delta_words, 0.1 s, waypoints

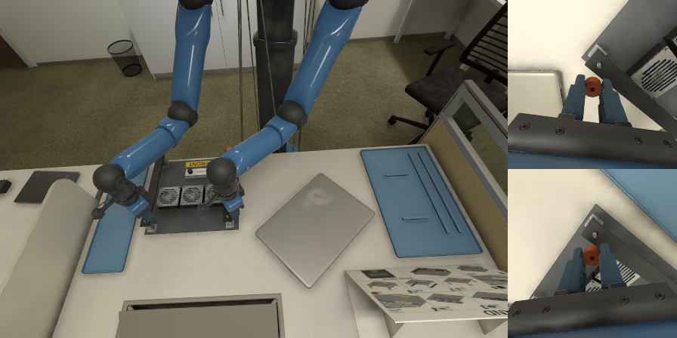R -396 734 334, 0 100 0, -76 0 65, 23. L -112 734 341, 0 100 0, -54 0 84, 23. Base. Camera 1598, -5 83 56, 100 6 0

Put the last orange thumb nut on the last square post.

R left 15 down 5 near 8 tipaway 0 close 23 L left 21 down 4 near 6 tipaway 0 close 23 B500500500
